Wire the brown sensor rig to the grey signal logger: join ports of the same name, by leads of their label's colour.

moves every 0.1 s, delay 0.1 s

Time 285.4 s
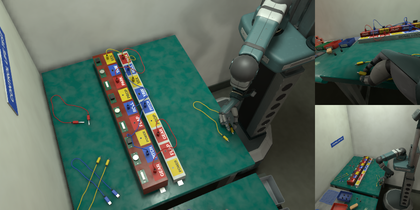C556 R583803422520562424404499474006t515529624i516555626m506544574e575702425

Rt501513497i502488495
Rm500500497
R500499500t501508498i501494498m500500497
R500498500500500500500t501509498i501493498m500500497
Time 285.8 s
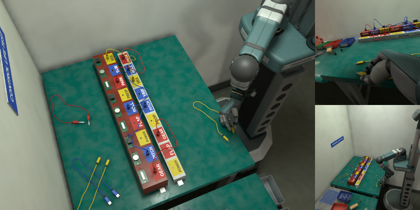C556 R584803422521562424404500474003t515531624i517552625m506544571e575702425

R500495500t501505499i501496499m500500497
R499492500m500500497
R499487500t501504499
R500485500
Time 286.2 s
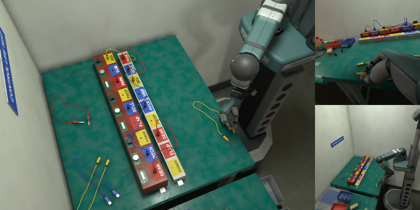C556 R583801422520562424404500474003t515531624i517553626m506544567e575700425

R500490500
R500496500
hold
hold
